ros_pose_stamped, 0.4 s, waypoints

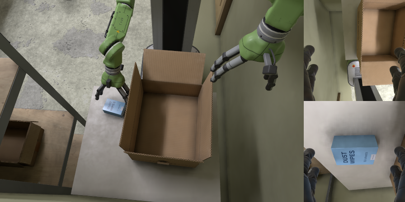R 537 -247 70, 41 -9 -91, 21 98 0, 126, tips 18 -74 147, 18 74 146, -18 73 146, -18 -74 147. L 605 185 426, 15 -10 -98, -6 -99 9, 126, tips 18 74 147, 18 -74 147, -18 -74 147, -18 74 147. Camera 923 -9 957, -40 -7 -91, -8 100 -4
right_pose: {position: {x: 0.5366, y: -0.2473, z: 0.0699}, orientation: {x: 0.105, y: 0.971, z: -0.021, w: 0.215}}
right_gripper: {position: 0.1261}
right_thumb: {thumb_x: 0.0184, thumb_y: -0.0736, thumb_z: 0.1469}
right_index: {index_x: 0.0184, index_y: 0.0743, index_z: 0.1463}
right_middle: {middle_x: -0.0184, middle_y: 0.0735, middle_z: 0.1464}
right_ring: {ring_x: -0.0184, ring_y: -0.0738, ring_z: 0.1467}
left_pose: {position: {x: 0.6051, y: 0.1853, z: 0.4259}, orientation: {x: 0.996, y: -0.027, z: 0.075, w: 0.046}}
left_gripper: {position: 0.1261}
left_thumb: {thumb_x: 0.0184, thumb_y: 0.0740, thumb_z: 0.1466}
left_index: {index_x: 0.0184, index_y: -0.0741, index_z: 0.1465}
left_middle: {middle_x: -0.0184, middle_y: -0.0741, middle_z: 0.1465}
left_ring: {ring_x: -0.0184, ring_y: 0.0741, ring_z: 0.1465}

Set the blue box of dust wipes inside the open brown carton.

right_pose: {position: {x: 0.5415, y: -0.2477, z: 0.0598}, orientation: {x: 0.105, y: 0.971, z: -0.021, w: 0.215}}
right_gripper: {position: 0.1229}
right_thumb: {thumb_x: 0.0184, thumb_y: -0.0676, thumb_z: 0.1470}
right_index: {index_x: 0.0184, index_y: 0.0674, index_z: 0.1463}
right_middle: {middle_x: -0.0184, middle_y: 0.0664, middle_z: 0.1464}
right_ring: {ring_x: -0.0184, ring_y: -0.0668, ring_z: 0.1467}
left_pose: {position: {x: 0.6050, y: 0.1852, z: 0.4260}, orientation: {x: 0.996, y: -0.027, z: 0.075, w: 0.046}}
